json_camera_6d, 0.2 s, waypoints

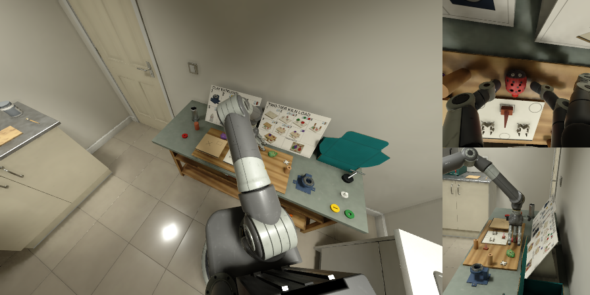R 202 -35 1111, 2 61 79, 93 29 -24, 60, tips 0 -44 176, 30 121 160, 0 39 178, -30 124 158. Base. Camera 906, 0 -61 -80
{"arm": {"position": [0.202, -0.035, 1.111], "rotation": [0.374, -0.737, 0.563, 0.927, 0.287, -0.241], "gripper": 0.060, "thumb": [0.000, -0.044, 0.176], "index": [0.030, 0.121, 0.160], "middle": [0.000, 0.039, 0.178], "ring": [-0.030, 0.124, 0.158]}, "base": [0.000, 0.000, 0.000]}

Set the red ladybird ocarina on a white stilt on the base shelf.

{"arm": {"position": [0.202, -0.029, 1.119], "rotation": [0.373, -0.739, 0.562, 0.928, 0.287, -0.238], "gripper": 0.061, "thumb": [0.000, -0.043, 0.176], "index": [0.030, 0.126, 0.156], "middle": [0.000, 0.041, 0.178], "ring": [-0.030, 0.124, 0.157]}, "base": [0.000, 0.000, 0.000]}
